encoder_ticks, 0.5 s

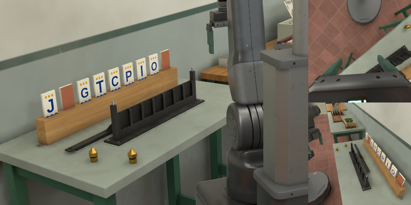R joints 6 21 79 0 80 -6, 503 -112 300, 0 0 -100, 0 100 0, 110. Torso joints 452. Base. Camera -1014 485 671, 93 -21 -32, -24 -97 -7
2118,2287,2941,2048,2964,1978,110,452,0,0,2048

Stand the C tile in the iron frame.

2118,2289,2940,2048,2964,1978,110,452,88,-54,2159
